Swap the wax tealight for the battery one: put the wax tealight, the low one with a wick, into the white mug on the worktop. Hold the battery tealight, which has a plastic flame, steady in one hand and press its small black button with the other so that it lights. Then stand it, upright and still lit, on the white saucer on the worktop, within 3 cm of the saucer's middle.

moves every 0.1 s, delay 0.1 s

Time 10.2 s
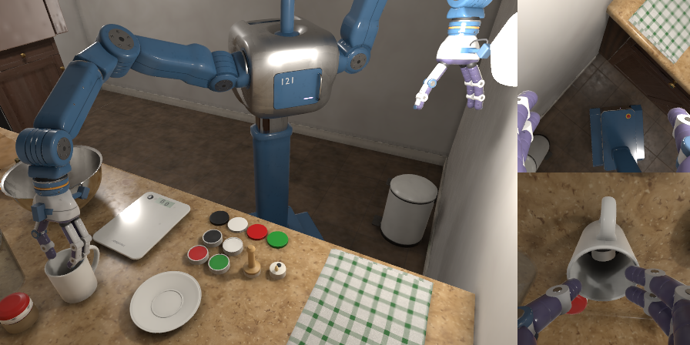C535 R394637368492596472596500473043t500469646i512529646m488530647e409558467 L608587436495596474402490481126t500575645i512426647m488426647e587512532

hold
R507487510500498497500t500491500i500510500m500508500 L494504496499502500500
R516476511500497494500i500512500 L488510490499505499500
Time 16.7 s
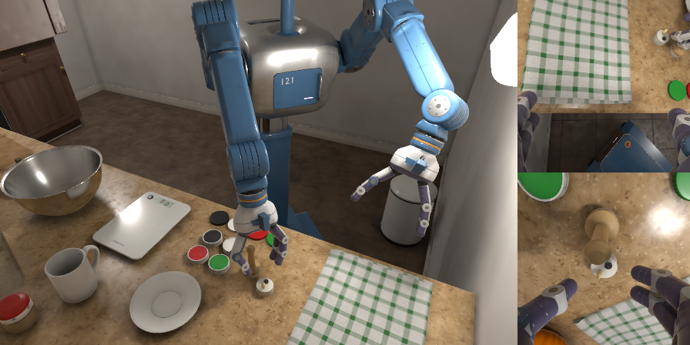C535 R498648369509597476585505552053t500465646i512535647m488534647e474540451 L567628388459585468416477549126t500575645i512426647m488426647e575541483

R501522496499500500500i500499500
R501519498
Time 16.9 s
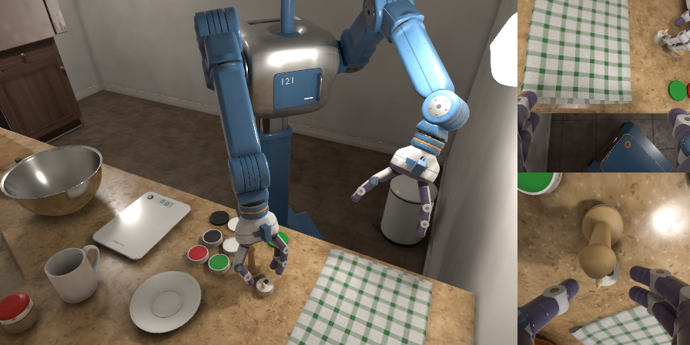C535 R498654368509597476585505553051t500466645i512534646m488533646e475544449 L567628388459585468416477549126t500575645i512426647m488426647e575541483

R500513498
R499510500
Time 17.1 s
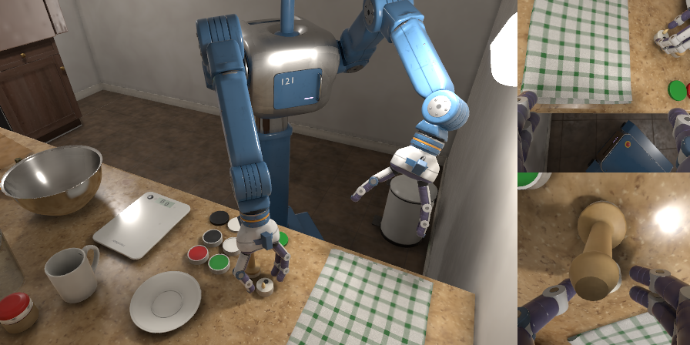C535 R499658367509597476585505552051t500466646i512534646m488534647e476547447 L567628388459585468416477549126t500575645i512426647m488426647e575541483

R499505501
hold
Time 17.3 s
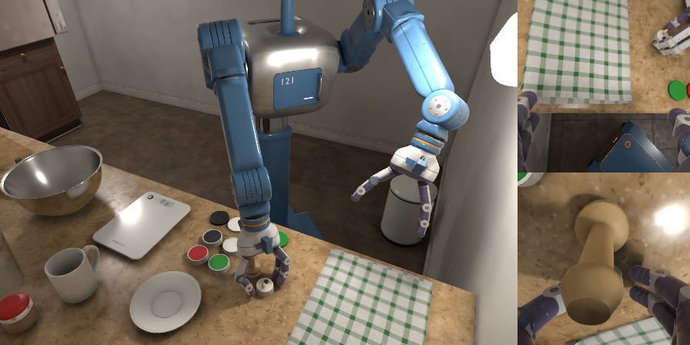C535 R499660366509597476585505552051t500466646i512533646m488534647e477549446 L567628388459585468416477549126t500575645i512426647m488426647e575541483

hold
Rt500505500i500496501m500495500
hold
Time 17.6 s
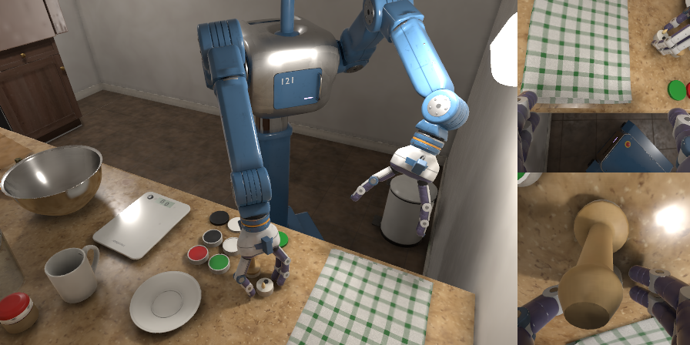C535 R499660366509597476585505552051t500466646i512533646m488534647e477550445 L567628388459585468416477549126t500575645i512426647m488426647e575541483

Rt500505500m500495500
Rt500506500i500495500m500495500
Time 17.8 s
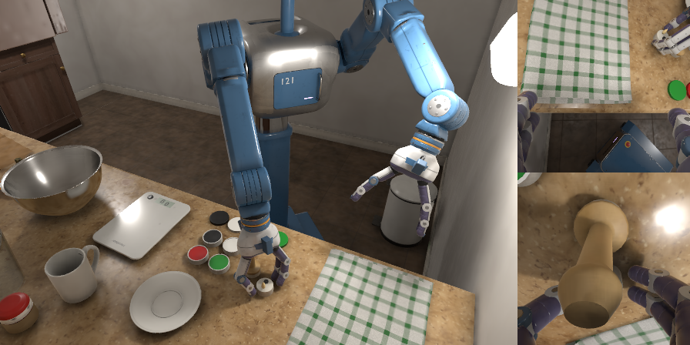C535 R499660366509597476585505552046t500469646i512532647m488531647e477550445 L567628388459585468416477549126t500575645i512426647m488426647e575541483

Rt500506500i500495500m500494500
Rt500506500i500495500m500494500
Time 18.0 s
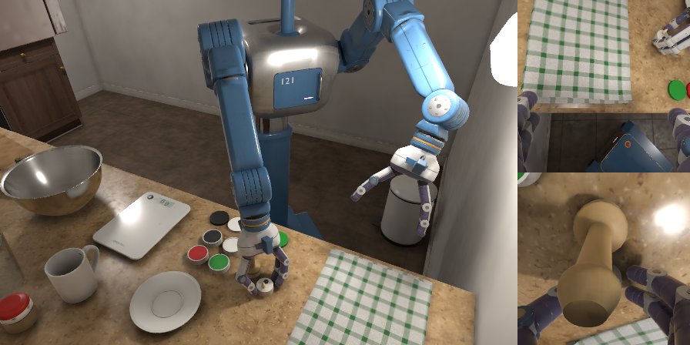C535 R499660366509597476585505552041t500471646i512531647m488529647e477550445 L567628388459585468416477549126t500575645i512426647m488426647e575541483

Rt500506500i500495500m500494500
Rt500501500i500495500m500498500
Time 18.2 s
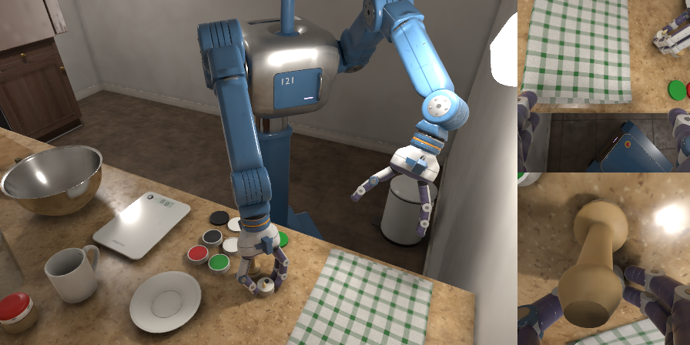C535 R499660366509597476585505552035t500475646i512529647m488525647e477550445 L567628388459585468416477549126t500575645i512426647m488426647e575541483

Ri500495500m500499499
Rt500502499i500499500m500498499
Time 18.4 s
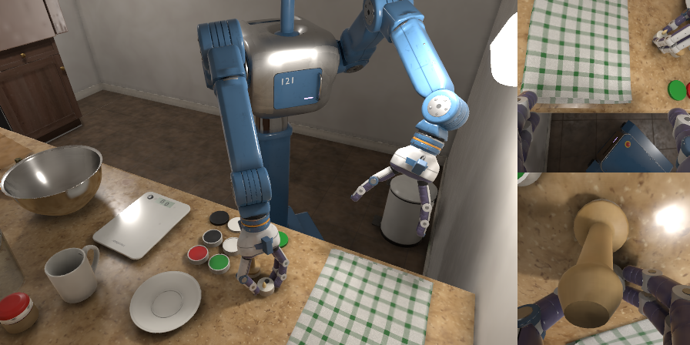C535 R499660366509597476585505552033t500476646i512526647m488525647e477550445 L567628388459585468416477549126t500575645i512426647m488426647e575541483

Rt500511497i500495499m500492498
Rt500519493i500489497m500486496
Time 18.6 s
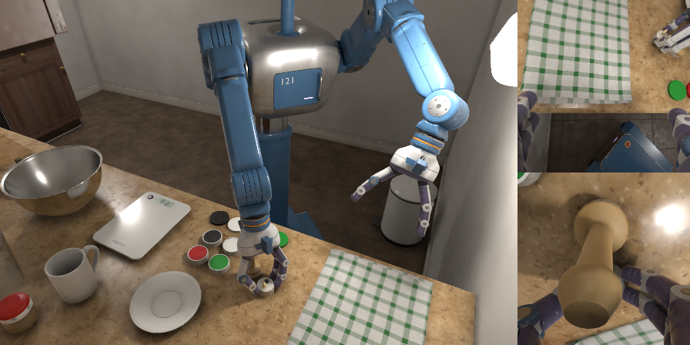C535 R499660366509597476585505552033t500475646i512525647m488524647e477550445 L567628388459585468416477549126t500575645i512426647m488426647e575541483

Rt500524490i500484495m500482494
Rt500522491i500483495m500481494
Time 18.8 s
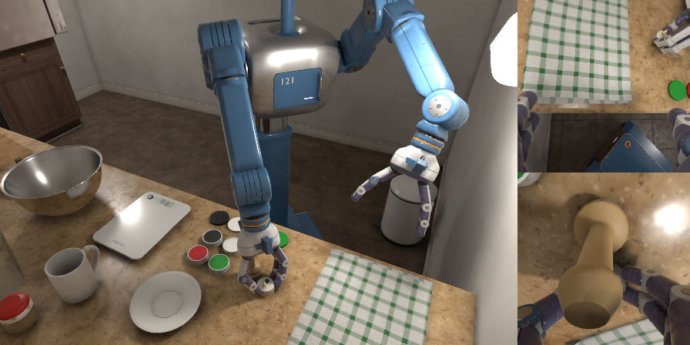C535 R499660366509597476585505552029t500478645i512525646m488524647e477550445 L567628388459585468416477549126t500575645i512426647m488426647e575541483

R499494502500498501500
R499484502499495500500
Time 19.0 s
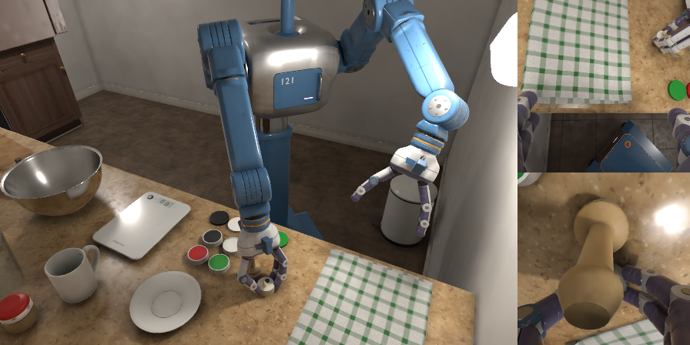C535 R499660366509597476585505552029t500479645i512525646m488524647e477550445 L567628388459585468416477549126t500575645i512426647m488426647e575541483

R502472502498490500500t500518493i500486496m500483495
R508462505499486500500t500514495i500489497m500486496
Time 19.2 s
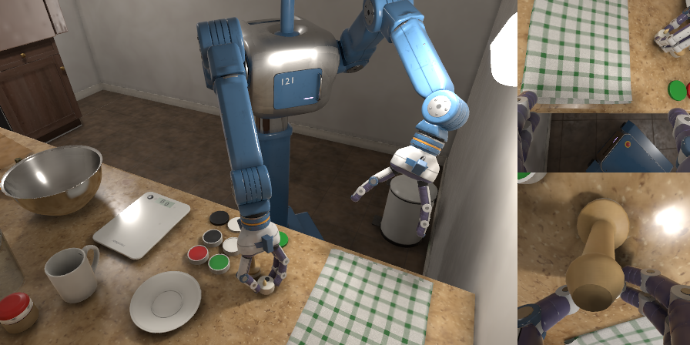C535 R499657366510597476583506555029t500479645i512525646m488524647e476548446 L567628388459585469416477549126t500575645i512426647m488426647e575541483

R519463509499484500500
R532473513498483499500t500516495i500488497
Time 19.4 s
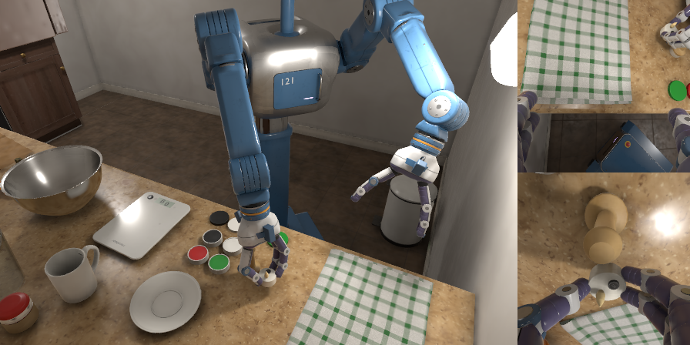C535 R501649367512596476577506564029t500479645i512525646m488524647e476544449 L567628388459585469416477549126t500575645i512426647m488426647e575541483

R542484515498482499500t500515495i500489497
R546493515499483499500t500517494i500487496m500485495
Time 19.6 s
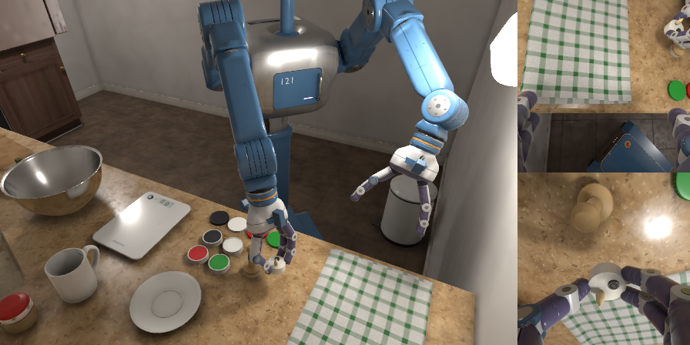C535 R507643369516596476568507573029t500478645i512525646m488524647e479540452 L567628388459585468416477549126t500575645i512426647m488426647e575541483

R548498517499482499500t500519493i500485496m500483495
R549499518499481498500t500521491i500484495m500481494
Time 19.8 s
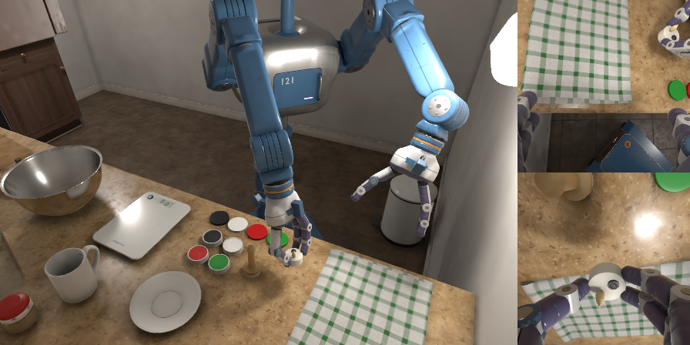C535 R520642373519596478556508582029t500478645i512525646m488524647e488539456 L567628388459585469416477549126t500575645i512426647m488426647e575541483

R548499518499482498500 L500499499499502498500
R548499518499482498500m500482494 L502501491499507493500
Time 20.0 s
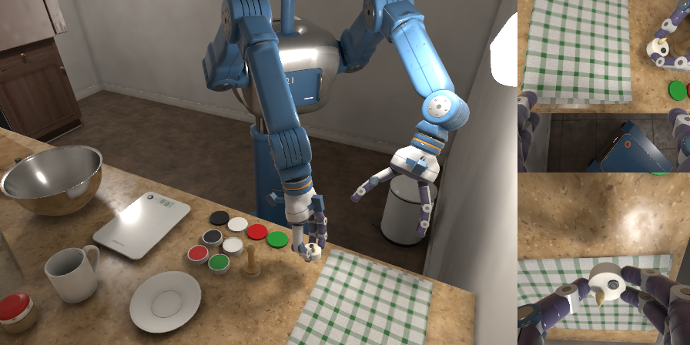C535 R528642376522595479547508588029t500478645i512525646m488524647e492540457 L567628388459585469416477549126t500575645i512426647m488426647e575541483

R546500517499482498500 L500503483499509491500
R540500514499485498500 L496505481499509491500
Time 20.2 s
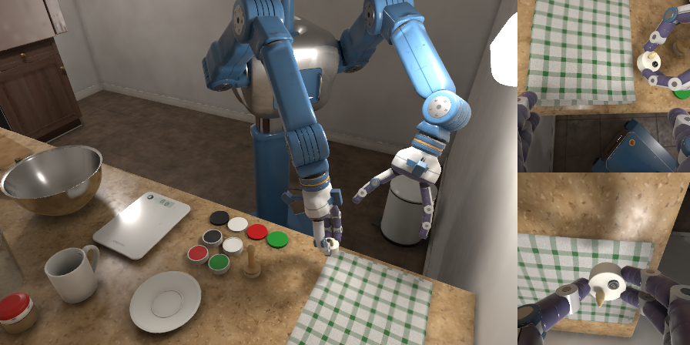C535 R540642380525595482532509594029t500479645i512525646m488524647e501542460 L568629385462588471418483555126t500575645i512426647m488426647e575546479

R529500512500489498500 L490507485500507493500
R514499508 L484508492501504496500
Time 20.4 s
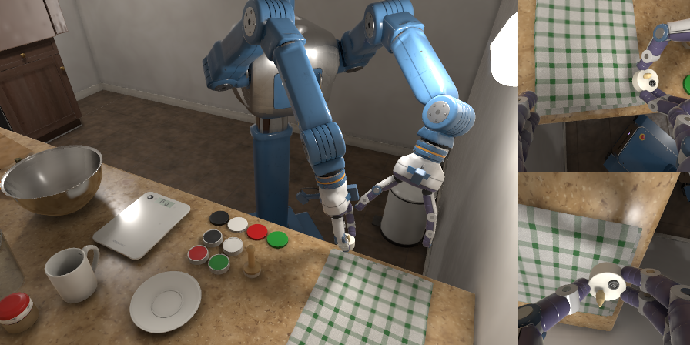C535 R546642382527595484525510596029t500479645i512525646m488524647e503543461 L568630381465590472420487559126t500575645i512426647m488426647e575549478

Rt500518493i500486495m500484495 L484505498501502498500
Rt500514495i500489497m500487496 L490503504
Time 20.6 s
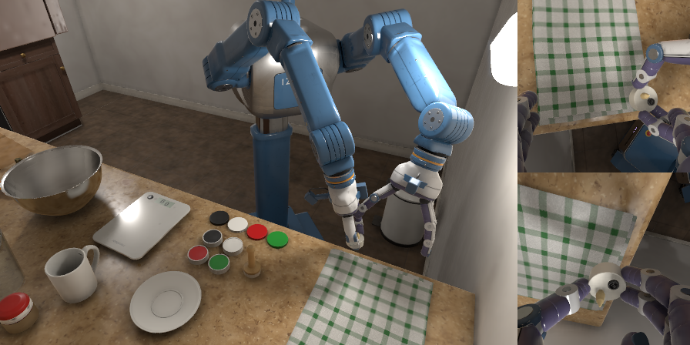C535 R550642383528595485520509597029t500479645i512525646m488524647e505544461 L565631376468591474422490561126t500575645i512426647m488426647e573556474

hold
hold
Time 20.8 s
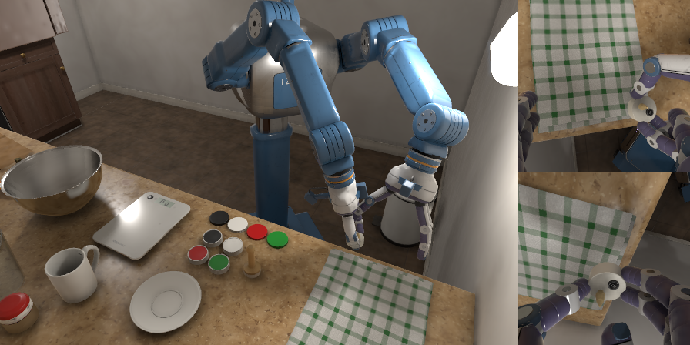C535 R550642383529595485520509597029t500478645i512525646m488524647e505544461 L564631375469591474422491562126t500575645i512426647m488426647e573557474

hold
hold
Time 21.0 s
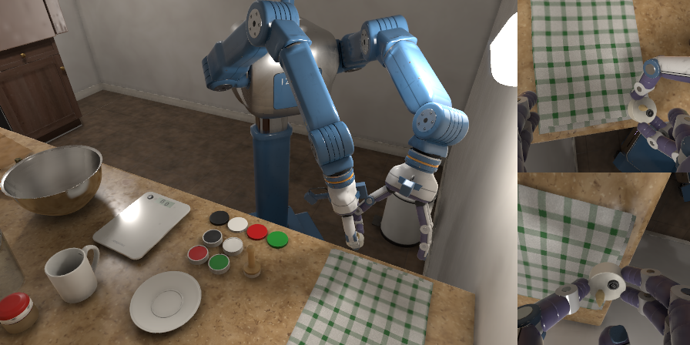C535 R550642383529595485521509597029t500478645i512525646m488524647e505544461 L564630375468591473422491562126t500575645i512426647m488426647e573557474

R499499503
R498499503 L497507513
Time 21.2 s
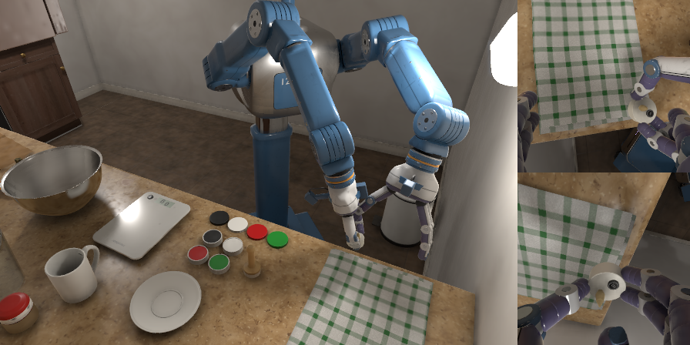C535 R550642383529595485521509597029t500478645i512525646m488524647e505544461 L564630375468591473422491562126t500575645i512426647m488426647e573556474

hold
hold
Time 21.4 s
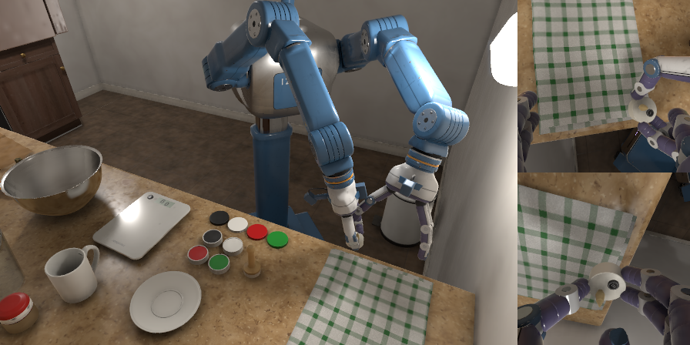C535 R550642383529595485521509597029t500478645i512525646m488524647e505544461 L564630375468591473422491562126t500575645i512426647m488426647e573556474

hold
L499514512
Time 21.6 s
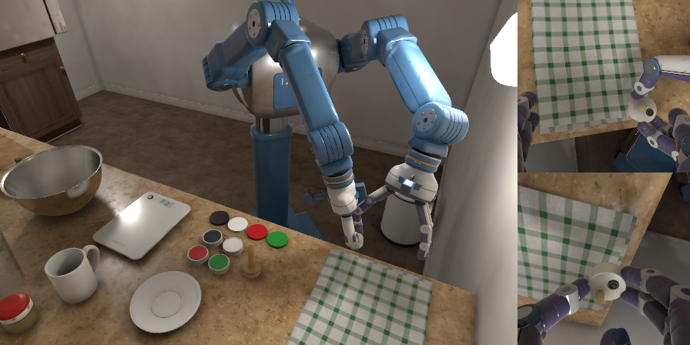C535 R549642383529595485521509597029t500478645i512525646m488524647e504544461 L564630375468591473422491562126t500575645i512426647m488426647e573556474

L500522512
L500526512
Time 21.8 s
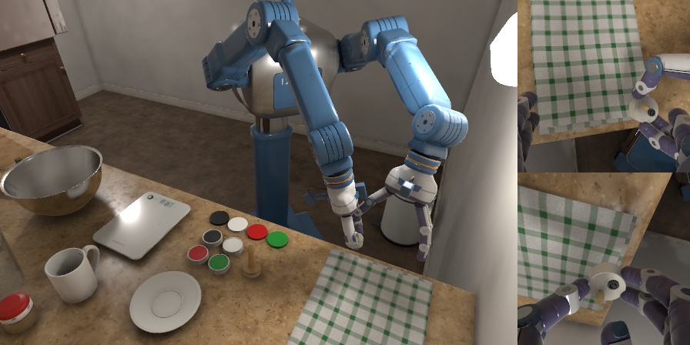C535 R549642383529595485521509597029t500478645i512525646m488524647e504544461 L564634375468591473422491562126t500575645i512426647m488426647e573558473

L500524512
L499521512
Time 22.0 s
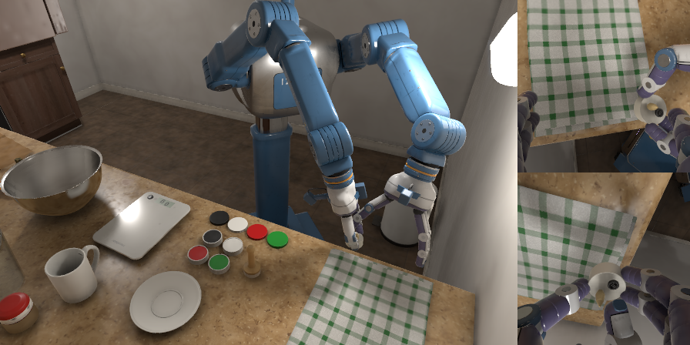C535 R549642383529595485521509597029t500478645i512525646m488524647e504544461 L564637375468591473422491562126t500575645i512426647m488426647e574559473

L498517511
L498514511
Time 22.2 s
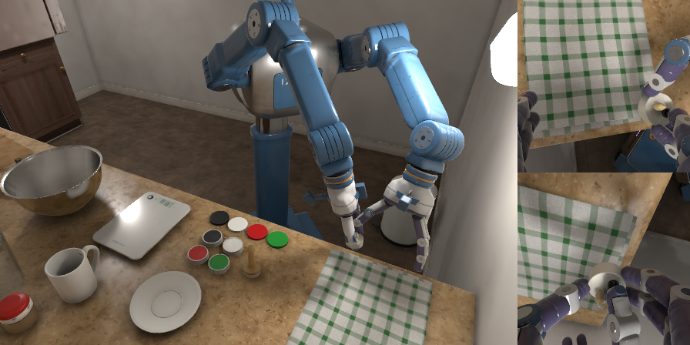C535 R550642383529595485521509597029t500478645i512525646m488524647e504544461 L564640375468591473422491562126t500575645i512426647m488426647e574560472

L499513512
hold
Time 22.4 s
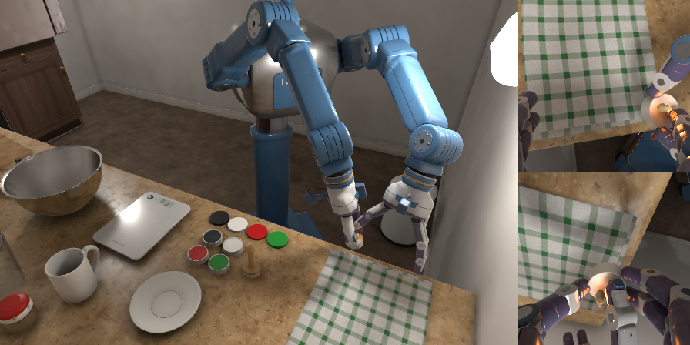C535 R549642383529595485521509597029t500478645i512525646m488524647e504544461 L564642375468591473422491562126t500576645i512426647m488426647e574561472

Rt500515495i500487496m500486496
Rt500517494i500485495m500484495
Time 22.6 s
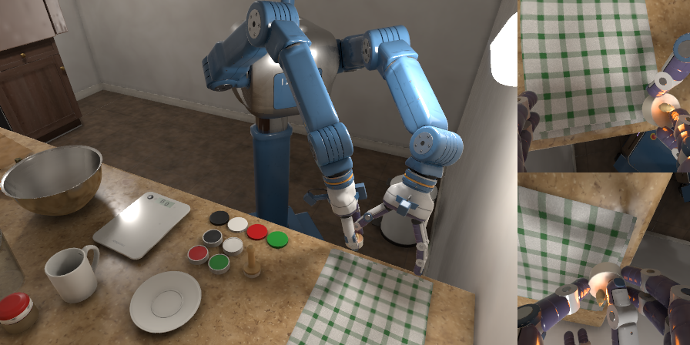C535 R550642383529595485521509597029t500478645i512525646m488524647e505544461 L565642375468591474422490561126t500576645i512426647m488426647e574562472

Rt500519493i500484495m500482495
Rt500520492i500483494m500481494 L499504511t500498501
L506494512
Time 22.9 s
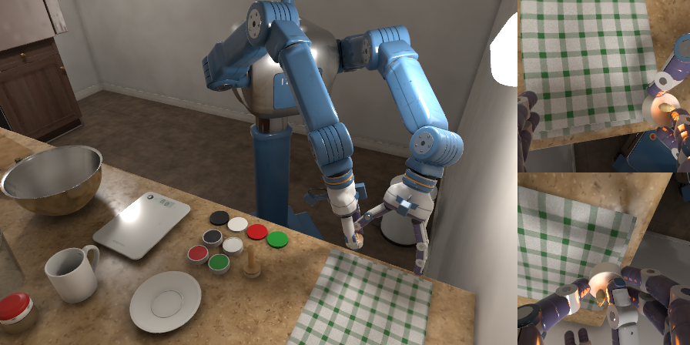C535 R549642383529595485521509597029t500479645i512525646m488524647e505544461 L565642375468591474422490561126t500576645i512426647m488426647e574562472

L514482514
R500498504500499500500t500518494i500485496m500483495 L518477520500500500500
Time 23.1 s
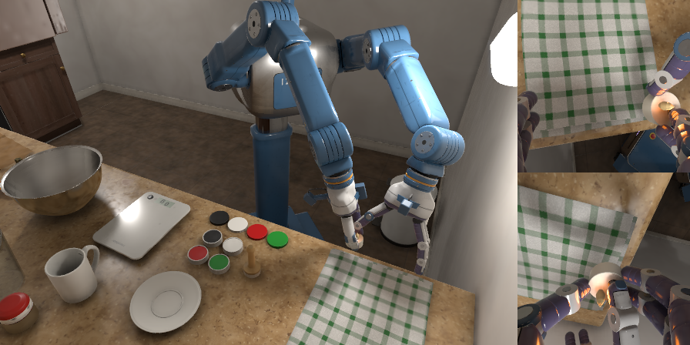C535 R550642383529595485521509597029t500479645i512525646m488524647e505544461 L566640375468591474422490561126t500576645i512426647m488426647e575561472

R498497504500500500500t500514496i500488497m500486496 L519480529499500500500
R487490502500505500500t500514495 L516494539t500501500
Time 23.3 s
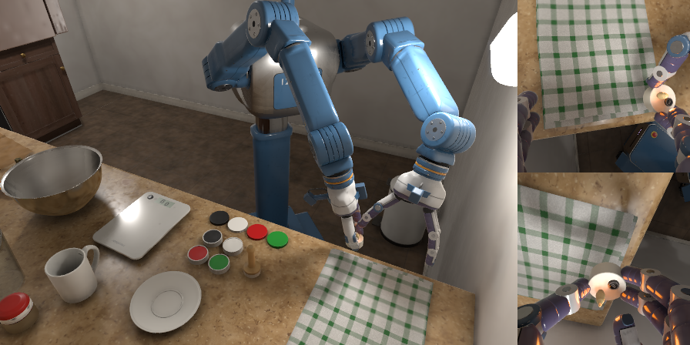C535 R549642383529595485520509597029t500478645i512525646m488524647e504543461 L571633378468591472421492561126t500574646i512426647m488426647e577551477

R473483499500510500500m500487496 L512506544
R460479495501514500500 L509508541
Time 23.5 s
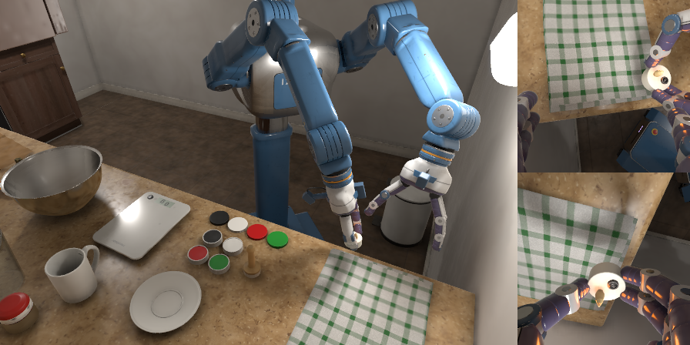C535 R547641382528595484523509597029t500478646i512524646m488523647e503542461 L574632384468590472421492561126t500575646i512426647m488426647e577547479

R452480493501516500500t500516494i500488496m500486496 L507505534
R448485492501517500500t500518493i500486495m500484495 L503503522
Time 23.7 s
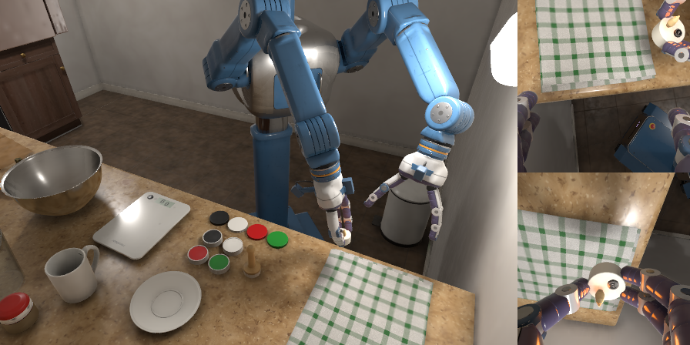C535 R539636381526595482533509594029t500478645i512525646m488524647e498538462 L577635392468590472421492561126t500576646i512426647m488426647e578541483

R447491492502517500500t500520492i500484495m500483494
R446495491502517501500t500521492m500482494
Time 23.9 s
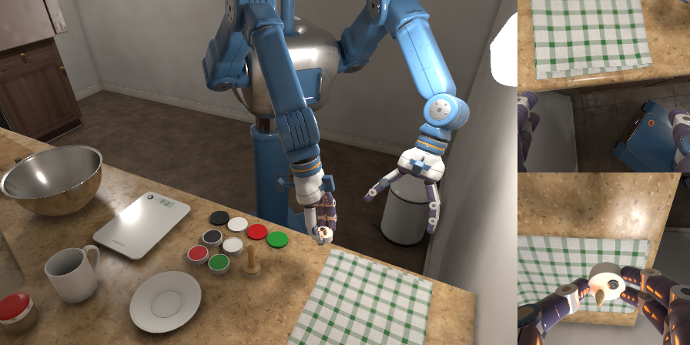C535 R528633378525595479545508589029t500478645i512524646m488523647e491534461 L578635397468590472422492561126t500576646i512426647m488426647e578538485

R445498491501517501500
R445499491501517501500
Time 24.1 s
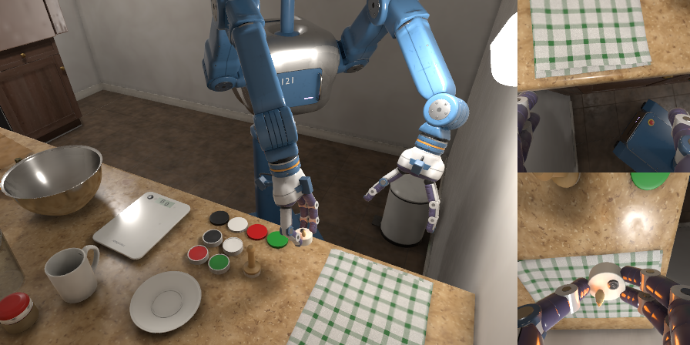C535 R514632375522595478558506581029t500478645i512524646m488523647e478532459 L578636397468591472422491561126t500576646i512426647m488426647e578538485

R445499492501518501500
R443499491501518502500
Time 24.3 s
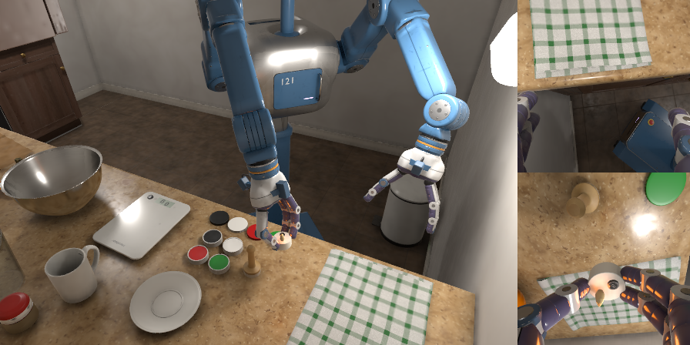C535 R506632373520595477565505576029t500478645i512524646m488523647e474532459 L578636397468591472422491561126t500576646i512426647m488426647e578538485

R443499491501518502500
R443499491502518502500
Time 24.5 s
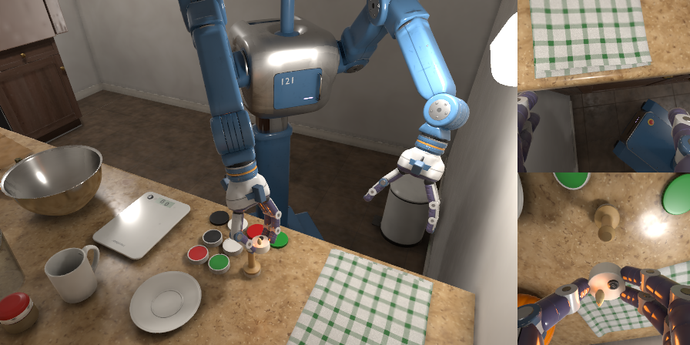C535 R491632370516596475576504565029t500478645i512524646m488523647e461533457 L578636397468591472422491561126t500576646i512426647m488426647e578538485

R443500492502518502500
R442503492502519502500
